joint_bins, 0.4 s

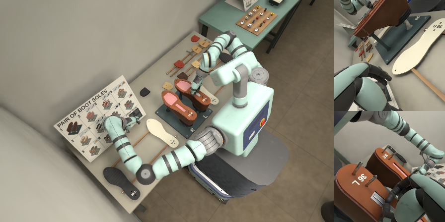R joints 103 51 -52 131 120 -80 42, 354 19 170, -5 0 -100, 4 100 0, 0, tips 15 29 91, 16 44 92, 5 37 55. L joints 45 85 -15 92 155 -106 -38, 499 377 77, 0 0 -100, 0 100 0, 63, tips 13 -1 105, 18 -77 105, 3 -77 105. Torso joints 99. Base. Camera 32 600 1158, 32 -35 -88, -74 -67 -1

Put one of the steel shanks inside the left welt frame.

128 128 128 128 128 128 128 11 129 124 128 128 132 128 128 128 128 128 128 128 128 128 128 128 201 128 128 128 128 128 128 128 128 128 128 128 128 128
